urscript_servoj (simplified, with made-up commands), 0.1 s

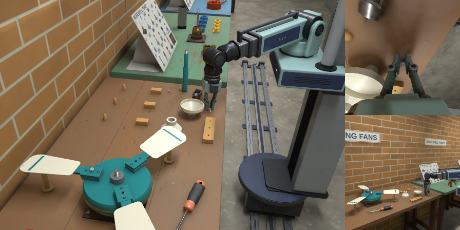R joints -40 83 22 32 0 -83 -68, 441 327 886, 0 0 -100, -95 -30 0, 12. Torso joints 683. Base. Camera 443 1525 1601, 11 -83 -54, -99 -15 2
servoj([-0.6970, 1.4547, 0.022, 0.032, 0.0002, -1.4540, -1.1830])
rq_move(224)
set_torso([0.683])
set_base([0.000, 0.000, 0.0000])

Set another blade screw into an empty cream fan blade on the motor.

rq_move(255)
